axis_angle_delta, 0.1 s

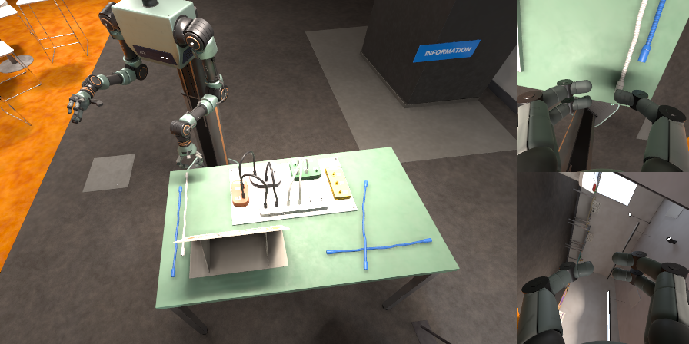R 533 -162 421, 90 44 -1, -17 36 92, 23, tips 0 -20 129, 12 19 131, -12 20 131. L 363 254 100, 11 8 -99, 67 -74 2, 27, tips 0 23 130, 12 -21 131, -12 -21 131. Base. Camera 1015 990 1188, -55 -30 -78, -43 90 -4

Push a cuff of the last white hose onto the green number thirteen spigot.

right thumb: 0.0 0.0 0.0; index: 0.0 0.0 0.0; middle: 0.0 0.0 0.0
left position: 0.6 -1.5 -1.8; rotation: -0.52 0.85 -0.11 9.4; gripper: 2.7; thumb: 0.0 0.0 0.0; index: 0.0 0.0 0.0; middle: 0.0 0.0 0.0
base: 0.0 0.0 0.0
